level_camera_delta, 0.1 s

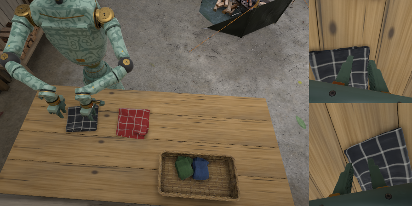R -560 1000 461, -1 99 -17, 8 17 98, 30. L -370 999 443, -1 99 -17, -19 -17 -97, 30. Base. Camera 1900, 1 88 48, 100 -1 0

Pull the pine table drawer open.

R501498503500500500500 L500498503500500500500 B472507499
